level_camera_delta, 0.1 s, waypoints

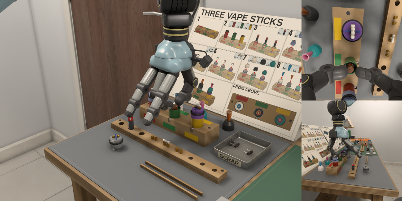R 47 379 793, -3 100 -2, -72 -4 -70, 13, tips 0 -20 158, 30 123 158, 0 17 160, -30 125 156. Camera 448, -1 42 91, 100 3 0

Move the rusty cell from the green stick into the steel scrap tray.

R500500500500500500489t500504500i500501499m500493500r500500500
